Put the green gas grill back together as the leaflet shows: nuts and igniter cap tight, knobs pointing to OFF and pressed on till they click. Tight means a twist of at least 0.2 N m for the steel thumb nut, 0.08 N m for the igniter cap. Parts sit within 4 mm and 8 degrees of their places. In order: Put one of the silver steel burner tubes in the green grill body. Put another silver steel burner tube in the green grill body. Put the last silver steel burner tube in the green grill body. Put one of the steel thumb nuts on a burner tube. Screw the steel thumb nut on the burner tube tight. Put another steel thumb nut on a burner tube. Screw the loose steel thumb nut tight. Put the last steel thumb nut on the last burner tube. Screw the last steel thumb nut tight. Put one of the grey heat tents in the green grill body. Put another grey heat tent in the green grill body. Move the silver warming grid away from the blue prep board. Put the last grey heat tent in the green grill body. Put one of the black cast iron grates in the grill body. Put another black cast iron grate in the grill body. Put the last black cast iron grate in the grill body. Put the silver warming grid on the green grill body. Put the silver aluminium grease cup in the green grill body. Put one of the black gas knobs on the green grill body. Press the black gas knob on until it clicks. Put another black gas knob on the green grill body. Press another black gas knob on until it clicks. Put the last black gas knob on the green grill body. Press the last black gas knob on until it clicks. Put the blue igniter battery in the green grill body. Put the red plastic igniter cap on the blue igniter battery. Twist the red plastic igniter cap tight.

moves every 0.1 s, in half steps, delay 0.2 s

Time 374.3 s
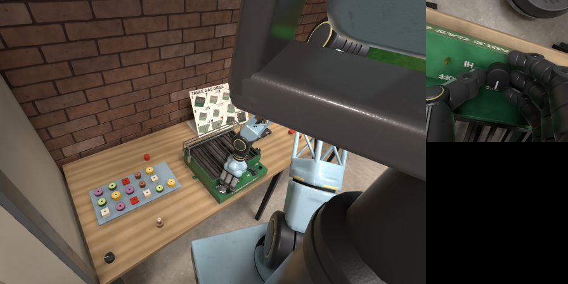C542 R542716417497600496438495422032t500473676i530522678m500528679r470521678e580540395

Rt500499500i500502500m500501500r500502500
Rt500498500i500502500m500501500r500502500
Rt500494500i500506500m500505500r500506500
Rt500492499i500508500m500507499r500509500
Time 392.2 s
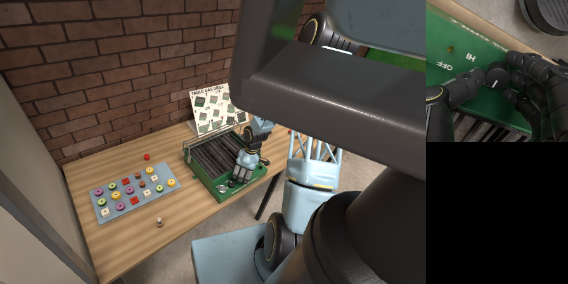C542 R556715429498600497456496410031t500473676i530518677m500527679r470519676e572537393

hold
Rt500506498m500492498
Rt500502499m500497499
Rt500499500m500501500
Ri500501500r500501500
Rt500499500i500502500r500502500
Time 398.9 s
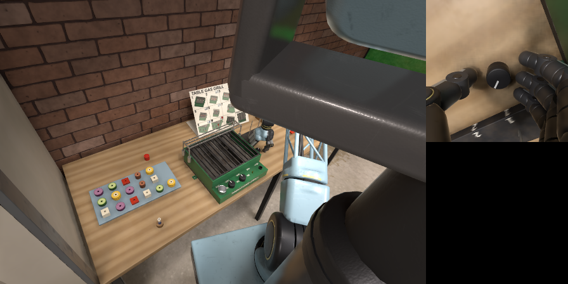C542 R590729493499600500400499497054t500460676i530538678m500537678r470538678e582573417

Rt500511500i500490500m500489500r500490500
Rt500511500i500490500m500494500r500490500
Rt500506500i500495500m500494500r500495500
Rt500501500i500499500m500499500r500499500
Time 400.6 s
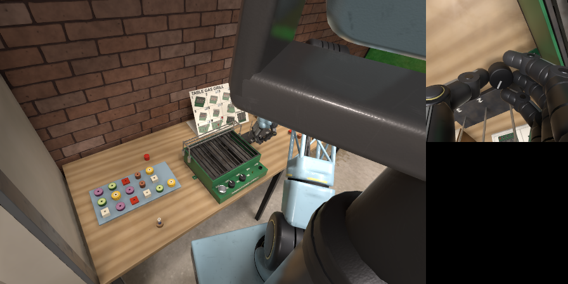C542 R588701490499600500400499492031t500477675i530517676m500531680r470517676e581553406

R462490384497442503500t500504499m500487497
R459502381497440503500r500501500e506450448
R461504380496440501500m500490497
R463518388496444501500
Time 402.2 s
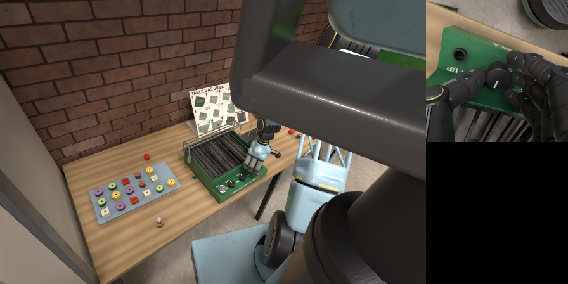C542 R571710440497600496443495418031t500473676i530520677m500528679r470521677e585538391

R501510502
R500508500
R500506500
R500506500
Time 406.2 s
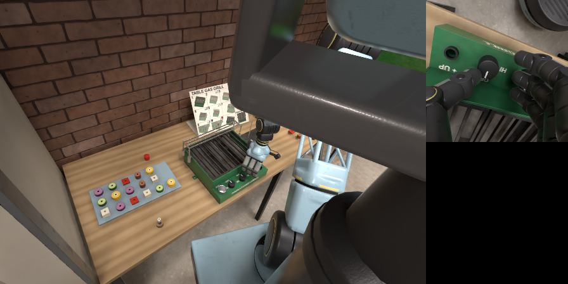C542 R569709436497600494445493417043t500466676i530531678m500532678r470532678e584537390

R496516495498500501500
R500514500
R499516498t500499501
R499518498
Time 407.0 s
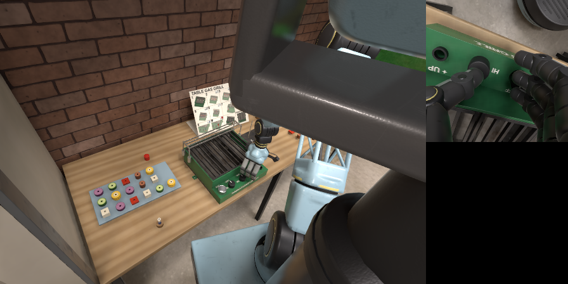C542 R567711434497600495445494417040t500468674i530531678m500532678r470532678e583537391

hold
R499506496t500499502i500498500m500497500r500498500
R499484496t500499501i500500501m500499500r500500501
R491454492t500507498i500497499m500496499r500496499
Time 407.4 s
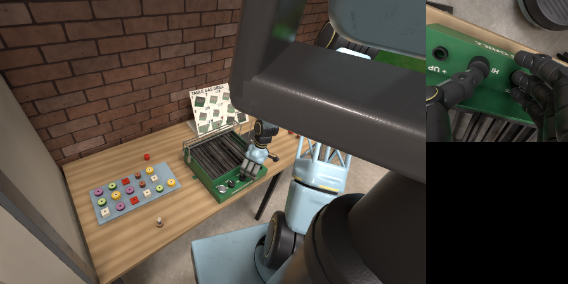C542 R567710434497600495445494417041t500468675i530531678m500532678r470532678e583537391

R474426483t500516495i500492498m500492498r500492498
R449424467t500500501i500499500m500499500r500499500
R421450450500500500500t500497502
R401476439i500501501m500502501r500501501
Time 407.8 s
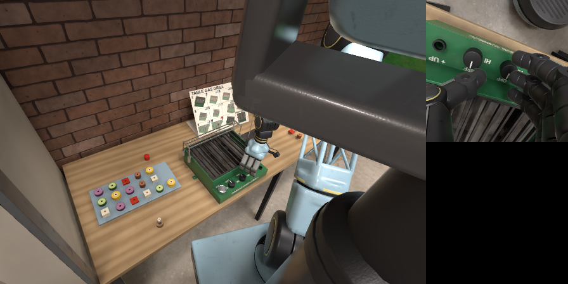C542 R563699431496600493445492417027t500476673i530526677m500526677r470527677e583531384

R393494433
R393502433500500500500e421484486
R395504435
R395502435502498499500
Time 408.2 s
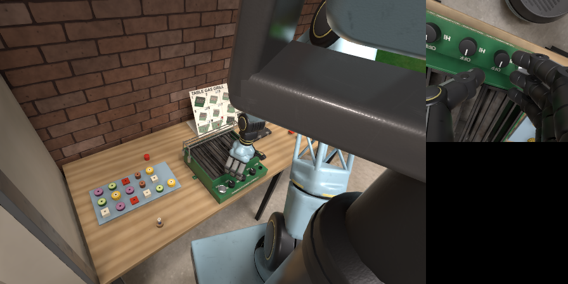C542 R542695418496600494445493417034t500471676i530528678m500528678r470528678e571523376

R400502437
R402502437500500500500e445496491
R398504436e458502498
R397504434500500500500e461506503
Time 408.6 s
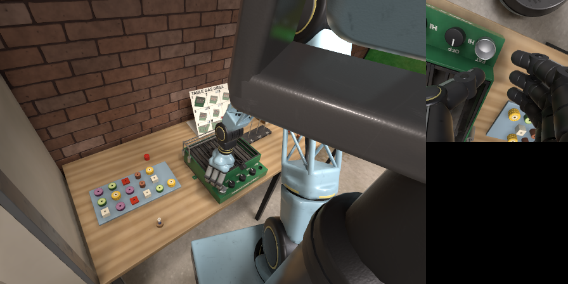C542 R520695404497600495445495417034t500471676i530527678m500528678r470528678e553520372

R393504433e460510507
R393504433e460514512
R395504435500500500500e460518514
R400502437502500499500e450516508
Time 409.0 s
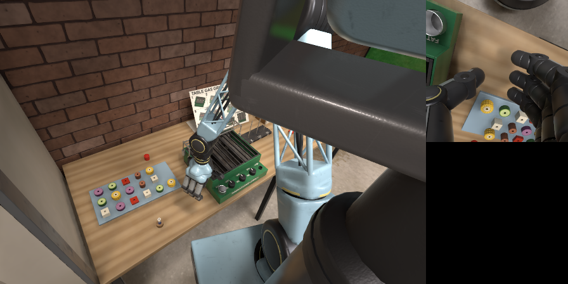C542 R497696390498600496445495417034t500471676i530527678m500528678r470528678e543521372

R403504441
R405506440501500502500
R413510444
R423516450
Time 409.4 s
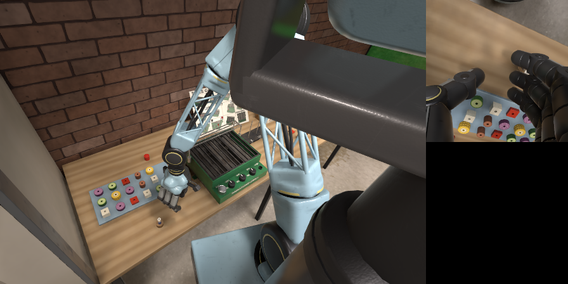C542 R476697377499600497445497417034t500471676i530527678m500528678r470528678e531524373

R444524466500500500500
R470532482
R488524493501500502500
hold
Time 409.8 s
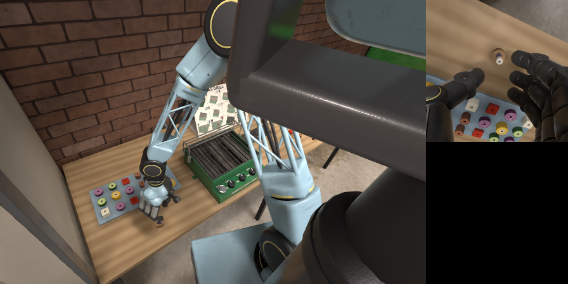C542 R461701368500600497445497417034t500471676i530527678m500528678r470528678e515528370

R502500499
hold
hold
R500512500
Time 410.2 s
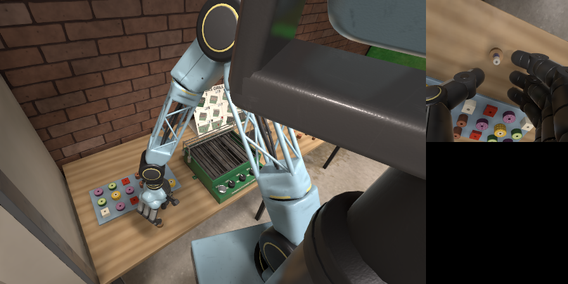C542 R460704367499600497445497417034t500471676i530527678m500528678r470528678e512530370

R498530501
R497546503
R497556503
R498554501
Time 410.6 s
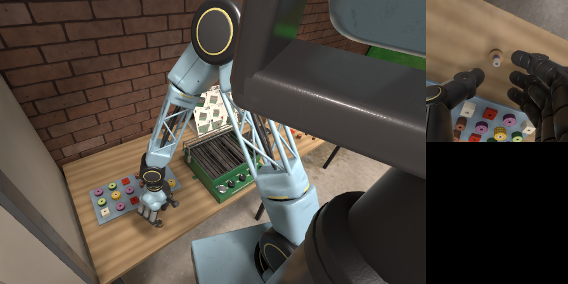C542 R460708367499600497445497417034t500471676i530527678m500528678r470528678e509532371

R498546501
R500536500
R501526502
R502514499
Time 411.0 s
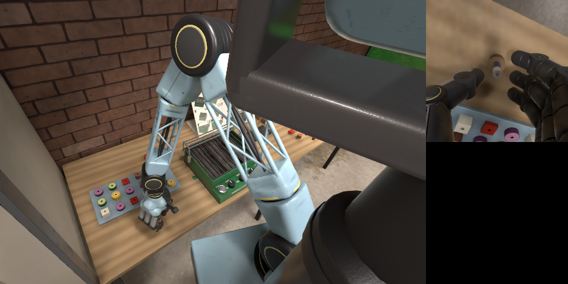C542 R459719368499600497445497417034t500471676i530527678m500528678r470528678e499540373

hold
hold
R500500500
Rt500501500
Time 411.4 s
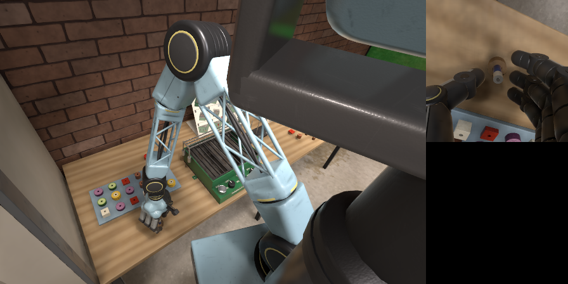C542 R460722367499600497445497417034t500471676i530527678m500528678r470528678e495542372

Rt500504500i500497500m500496500r500497500
Rt500508500i500493500m500493500r500493500
Rt500510500i500490500m500490500r500490500
Rt500511500i500489500m500489500r500489500
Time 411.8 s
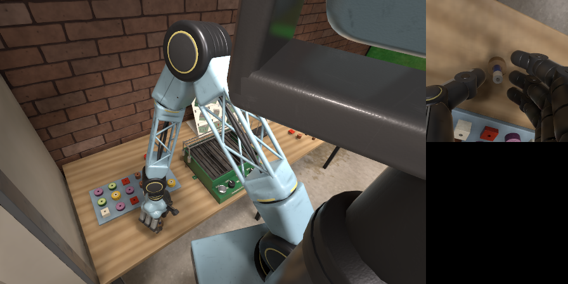C542 R459722367499600497445497417030t500473676i530526678m500526678r470526678e495542372

Rt500505500i500495500m500495500r500495500
Rt500505500i500495500m500495500r500495500
Rt500503498i500499499m500498499r500499499
Rt500508497i500497499m500495498r500497499
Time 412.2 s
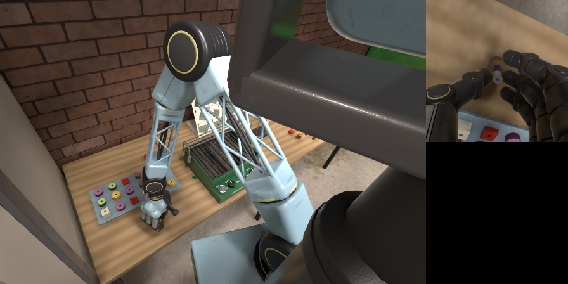C542 R459722367499600497445497417012t500482676i530516678m500517678r470516678e495542372

Rt500512495i500496498m500493497r500496498
Ri500496498m500492497r500496498
R500484500t500511496i500496499m500489497r500496499
R500458500t500509496m500488496
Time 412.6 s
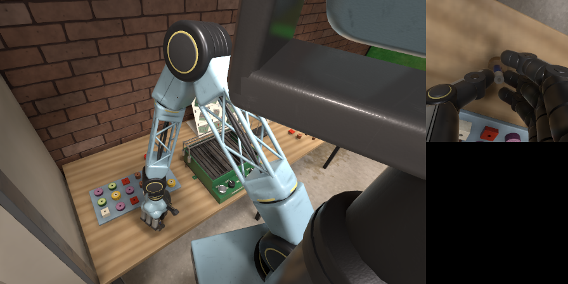C542 R459722367499600497445497417009t500486675i530512676m500518678r470512677e495542372

R505428503m500487496r500498500
R512408507i500498500r500498500
R527402519t500508497i500499500m500486495e602434485
R549402533e599430463
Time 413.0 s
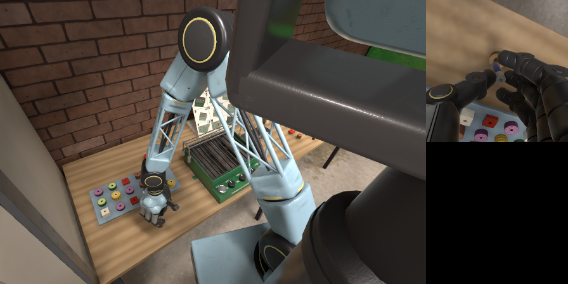C542 R460711368499600498445497417009t500487674i530509676m500519679r470509676e503536371

R572418546e589436455
R590442557t500507498e576450459
R596468566498500501500t500506498i500501500m500488496r500501500e562468476
R597484567t500505498m500489496e560482499
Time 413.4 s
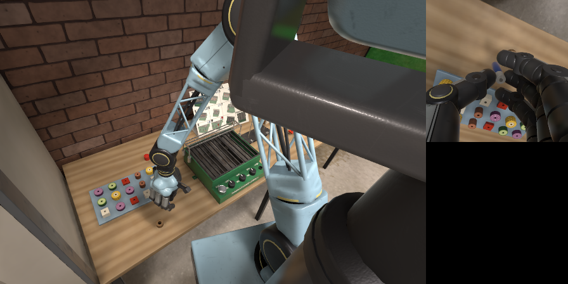C542 R472692375498600498445497417009t500487675i530508676m500519679r470508676e523521364

R596494566t500504499i500502501m500490497r500502501e563492515
R596498566498500499500e564498519
R596498564t500503499m500489497e564500519
R598496563m500491497r500501500e564500519
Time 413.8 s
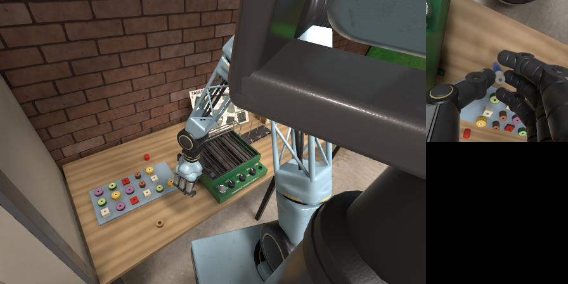C542 R493689390498600497445496417009t500486675i530510676m500519679r470509676e537516363

R601498566500500500500t500502499i500502500m500492497r500502500e566500518
R601498568
R604498570t500502499
R604498570t500504498m500491497
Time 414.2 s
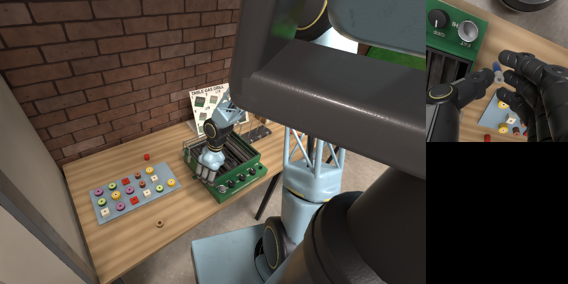C542 R514688404497600495445495417010t500485676i530511677m500518679r470511677e552517367

R606498569500500500500t500507498i500498500m500490497r500499500
R604498570t500509497r500498500
R606498569i500497499m500489496
R604498570499500498500
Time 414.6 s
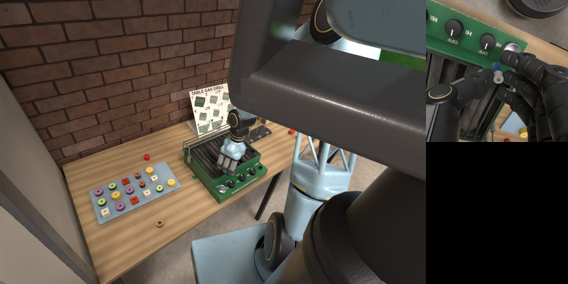C542 R537688419496600495445494416009t500485676i530511677m500517679r470511677e568519370

R604498570t500506498i500499500m500490497
R604502570500500500500t500504498i500501501m500491497r500501500
R603508568t500503499i500502501
R601522566t500502499i500502501m500492497r500502501
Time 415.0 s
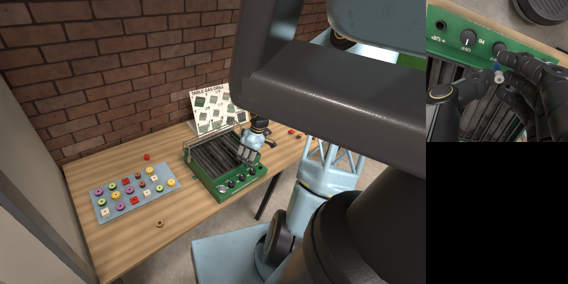C542 R560687434497600494446493416009t500485676i530509676m500518679r470510677e582523374

R591536561i500502501m500493498
R567554545499500498500e532548545
R539562528e518546547
R514556513e507536538
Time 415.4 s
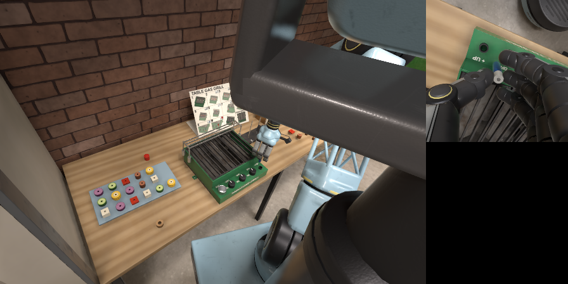C542 R580693447496600494446493416010t500484676i530511677m500517679r470512677e595531380

R503542503e499522525
R498522501t500503499i500501500m500494498r500501500e495510512
Re497502503
hold
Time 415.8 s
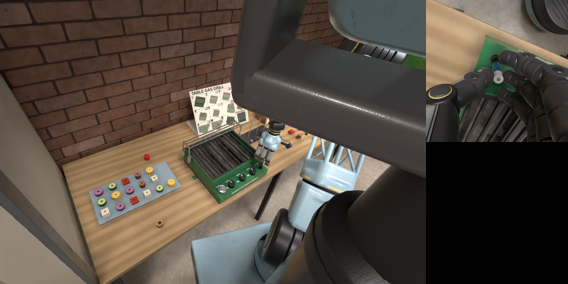C542 R584704450496600493446493416010t500484676i530511678m500517679r470512678e599540388

hold
R499500498t500504499m500492497r500499500
R501504498i500499500
R502508499
R500512500m500493498
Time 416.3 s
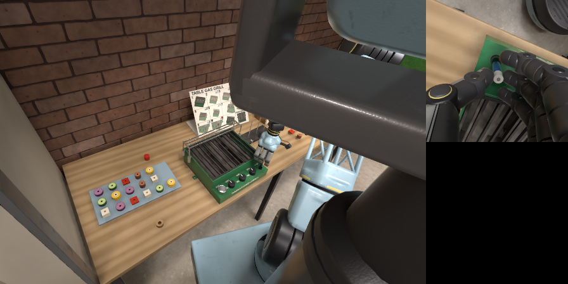C542 R584704450497600494446493416010t500484676i530512678m500517679r470512678e598540389

R500510500500498500500m500494498
R500506500t500503499i500501500r500501500
R500504500m500495498
R500504500t500502499
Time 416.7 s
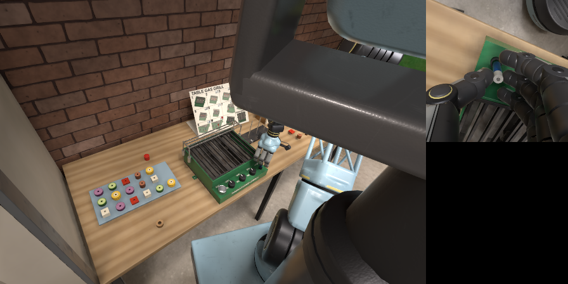C542 R584706450497600494446493416010t500484676i530511678m500517679r470512678e599541390

R500504500i500501500r500501500
R500504500t500503499
R500506500t500504499m500494498
R500508500t500506498i500499500m500493498r500499500
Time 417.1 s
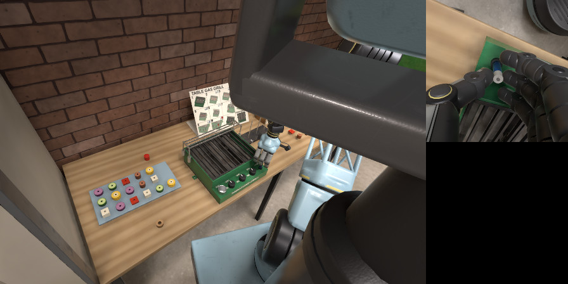C542 R584707450497600494446493416010t500483676i530512678m500517679r470513678e599542391

R499510498
R499512498
R500512500t500504499
R500512500t500503499m500494498
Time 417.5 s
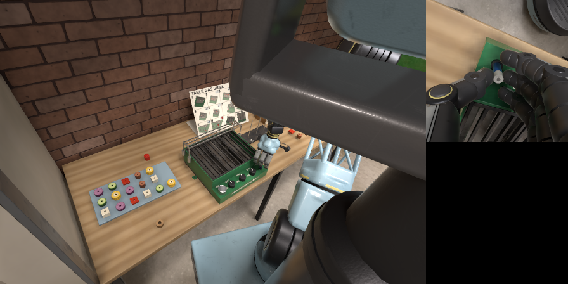C542 R584709449497600494446493416010t500484676i530512678m500517679r470512678e599543392

R500510500r500501500
R500510500t500502499i500501500
R500510500m500495498
R500512500
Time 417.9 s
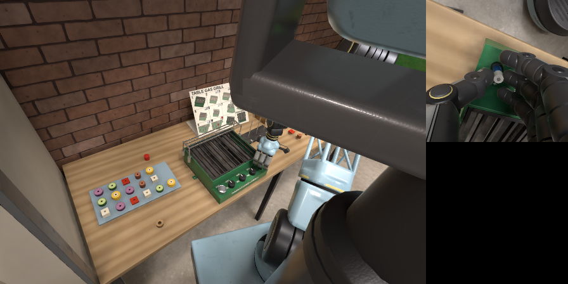C542 R584712449497600494446493416010t500484676i530512678m500517679r470512678e599545393

R500512500
R500512500t500504499m500493498r500499500
R500510500t500505498i500499500
R500510500
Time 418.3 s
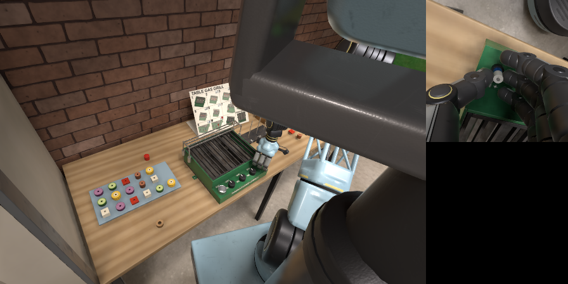C542 R584714450497600494446493416010t500484677i530513678m500517679r470513678e599546395

R500508500m500494498
R500498500t500504499
hold
hold
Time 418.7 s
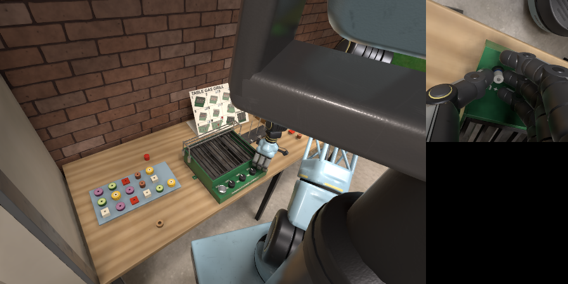C542 R584716450497600494446493416010t500484676i530512678m500517679r470512678e599548396

hold
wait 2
Rt500502499m500496499
Rt500501500m500499500
Rt500499500m500501500
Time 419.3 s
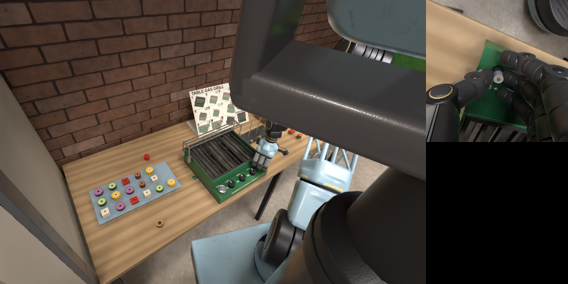C542 R584715450497600494446493416010t500484676i530512678m500517679r470512678e599547395

Ri500501500r500501500
Rt500499500i500502500m500501500r500502500
Rt500498500
Rt500496500i500505500m500504500r500505500
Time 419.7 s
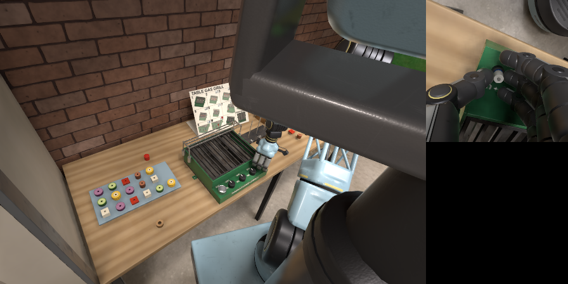C542 R584715450497600494446493416013t500483677i530512678m500519679r470512678e599547395

Rt500492499i500508500m500506499r500508500
Rm500504499
Rt500496499i500505500m500501499
Rt500499500m500499500
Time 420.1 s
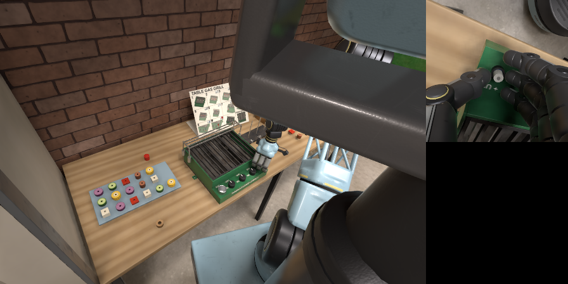C542 R584715450497600494446493416022t500478676i530518678m500523679r470519678e599547395

Rr500501500
R500492500
R500472500m500499499
R500458500
R499470498
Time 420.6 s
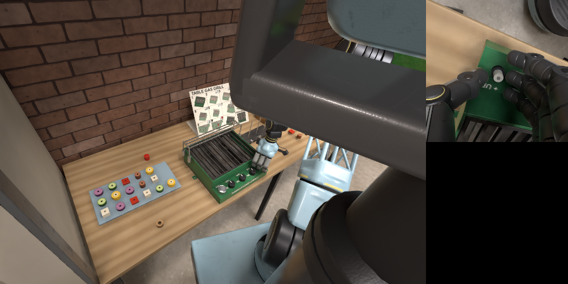C542 R584715450497600494446493416024t500476676i530522678m500523679r470521678e599547395

hold
hold
hold
R500472500t500497500i500503501m500503501r500503501
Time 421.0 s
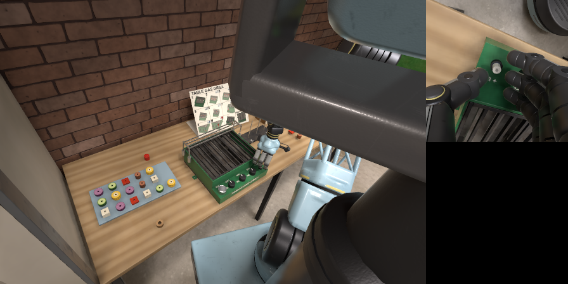C542 R584709449497600494446493416023t500476676i530522678m500522678r470522678e599543392

R498442501t500494500i500507501m500506501r500507501
R492414500t500491500i500510500m500509500r500510500
R477402500t500490500i500510500m500510500r500510500
R447402505
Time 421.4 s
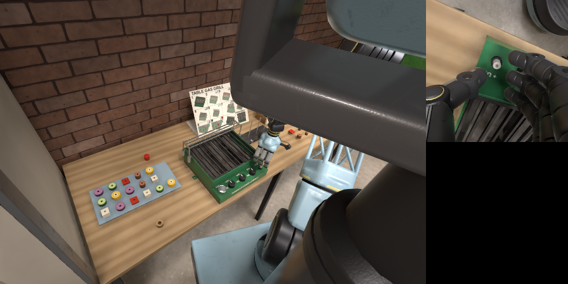C542 R584703450497600494446493416028t500473676i530524678m500524678r470524678e599540388

R417412508
R391438511
R376464511500502500500
R372484512
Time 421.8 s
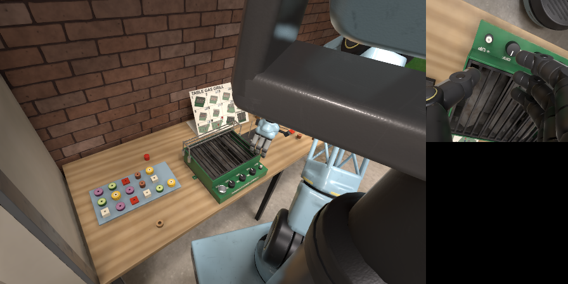C542 R574683451497600494446494416046t500464676i530534678m500534678r470534678e592528378

R370494511
R368500512
R368502512502500499500
R368500512
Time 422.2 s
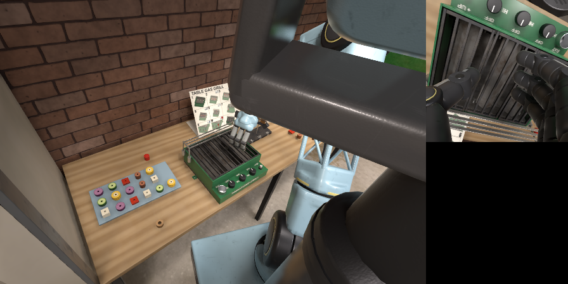C542 R547678453497600495445494417047t500464676i530534678m500534678r470534678e579527381

R370498511
R370500513502500501500
R370500513
R370500511
